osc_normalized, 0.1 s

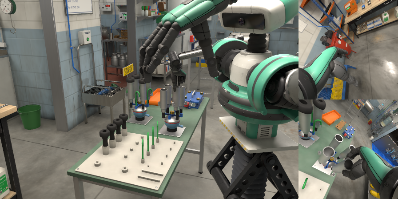R 158 -596 306, -1 2 -100, -45 -89 -1, 35, tips 15 21 124, 24 70 125, 7 72 125, -11 43 56, -22 42 51. L 381 458 668, 0 1 -100, -100 0 0, 96, tips 15 12 123, 21 -106 124, 4 -106 125, -13 -107 122, -28 -104 102. Base. Camera 486 902 780, -11 -94 -34, -99 11 -1

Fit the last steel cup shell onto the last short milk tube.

[-0.001, -0.005, 0.001, 0.000, 0.000, 0.000, 0.56, 0.000, 0.000, 0.000, 0.000, 0.000, 0.000, 0.000, 0.000, 0.000, 0.000, 0.000, 0.000, 0.000, 0.000, 0.000, 0.000, 0.000, 0.000, 0.000, 0.000, 0.000, -1.00, 0.000, 0.000, 0.000, 0.000, 0.000, 0.000, 0.000, 0.000, 0.000, 0.000, 0.000, 0.000, 0.000, 0.000, 0.000, 0.000, 0.000, 0.000]
